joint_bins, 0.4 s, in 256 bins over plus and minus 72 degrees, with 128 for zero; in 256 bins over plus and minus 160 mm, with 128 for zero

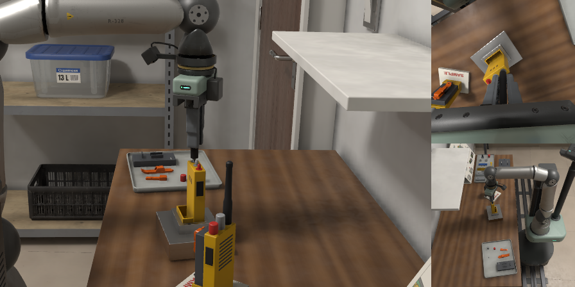R joints 74 -3 -13 92 -1 91 -157, 51 -376 193, 0 -1 -100, 94 -34 0, 12. Torso joints 236. Base. Camera -979 -330 527, 95 -8 -31, -7 -100 3

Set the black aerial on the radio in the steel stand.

128 128 128 129 128 127 163 0 128 128 128 128
